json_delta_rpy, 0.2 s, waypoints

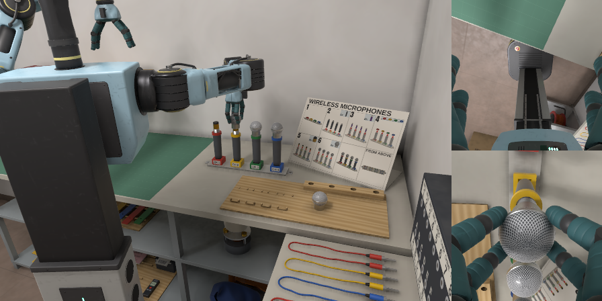R 570 -387 1006, 5 2 -100, 96 -29 4, 32, tips 19 -24 130, 19 24 131, -19 24 131, -19 -24 130. L 482 38 1338, 0 0 -100, 0 -100 0, 112, tips 19 66 131, 19 -66 131, -19 -66 131, -19 66 131. Base. Camera -741 -406 1441, 91 5 -40, 2 -100 -6

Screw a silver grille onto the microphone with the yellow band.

{"right": {"position": {"x": -2.6, "y": -0.8, "z": -5.1}, "rotation": {"roll": 0.3, "pitch": -0.6, "yaw": 0.0}, "grip": 0.15, "thumb": {"thumb_x": -0.7, "thumb_y": 9.2, "thumb_z": -2.2}, "index": {"index_x": 1.0, "index_y": -15.9, "index_z": -4.4}, "middle": {"middle_x": 1.0, "middle_y": -16.9, "middle_z": -5.0}, "ring": {"ring_x": 1.0, "ring_y": 17.0, "ring_z": -5.0}}, "left": {"position": {"x": 0.3, "y": 0.7, "z": -0.1}, "rotation": {"roll": 0.0, "pitch": -0.1, "yaw": 0.0}}, "base": {"forward": 0.2, "left": 0.4, "turn_left": 0.0}}
